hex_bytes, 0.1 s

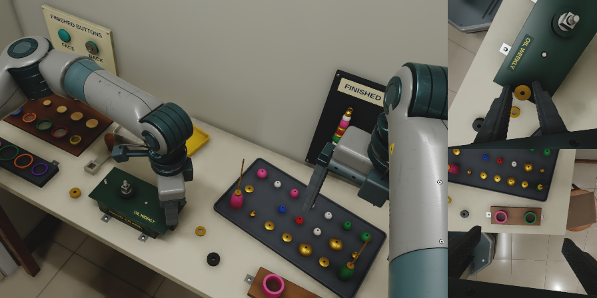R 230 529 312, 0 100 0, 83 0 -55, 128. L -60 761 472, 0 100 0, -20 0 98, 33. Camera 822, 5 76 65, 100 -7 0

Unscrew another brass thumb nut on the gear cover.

8008008008008008000008008017FA802801543FE7
